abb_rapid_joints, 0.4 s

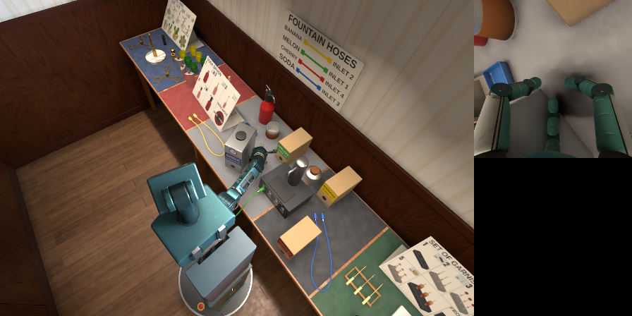R joints 79 31 63 42 -33 140, 269 -609 36, 33 -39 -86, -42 76 -50, 41, tips 0 -31 152, 27 15 152, -21 12 151. Torso joints 714. Base. Camera -241 62 1374, 37 -36 -86, -67 -74 2
MoveAbsJ [79.1,31.4,62.8,41.8,-32.8,140.0], vmax, fine, tool0;
g_MoveTo 41.0;
Set_thumb [0.0,-31.3,152.3];
Set_index [26.8,15.5,152.3];
Set_middle [-20.9,12.0,151.5];
Set_torso [713.7];
Set_base [0.0,0.0,0.0];

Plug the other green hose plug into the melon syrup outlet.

MoveAbsJ [76.0,30.9,63.7,32.4,-30.2,150.3], vmax, fine, tool0;
g_MoveTo 58.1;
Set_thumb [0.0,-31.0,152.3];
Set_index [26.9,15.5,152.2];
Set_middle [-43.2,25.4,151.9];
Set_base [0.1,0.0,0.0];
